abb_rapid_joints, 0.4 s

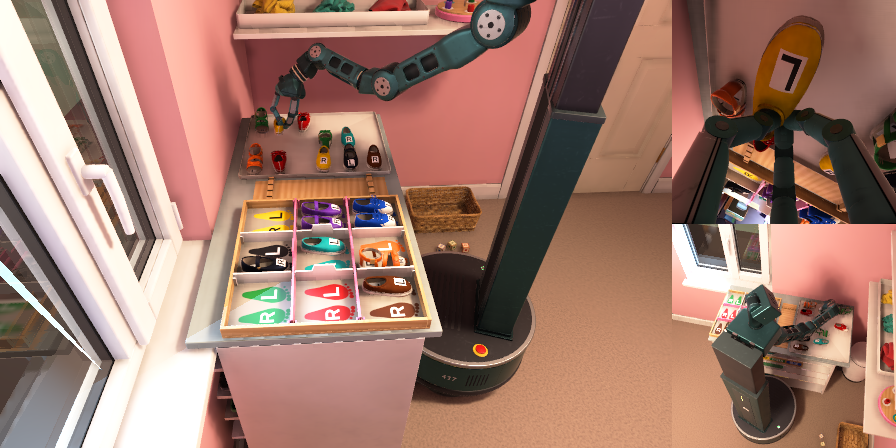R joints 22 46 55 43 -66 150, 675 -102 92, 13 36 -92, -97 -16 -19, 0, tips 0 -10 151, 6 3 152, -5 3 151. Torso joints 570. Base. Camera 145 1092 758, 22 -73 -65, -96 -28 -1
MoveAbsJ [21.6,46.5,54.7,42.5,-66.1,149.6], vmax, fine, tool0;
g_MoveTo 0.0;
Set_thumb [0.0,-10.3,151.4];
Set_index [5.6,3.2,151.7];
Set_middle [-5.0,2.9,150.8];
Set_torso [569.8];
Set_base [0.0,0.0,0.0];

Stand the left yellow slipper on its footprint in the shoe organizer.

MoveAbsJ [24.1,51.2,44.8,56.7,-71.8,117.5], vmax, fine, tool0;
g_MoveTo 37.1;
Set_thumb [0.0,17.5,132.4];
Set_index [-28.2,-16.1,118.7];
Set_middle [26.8,-15.0,120.8];
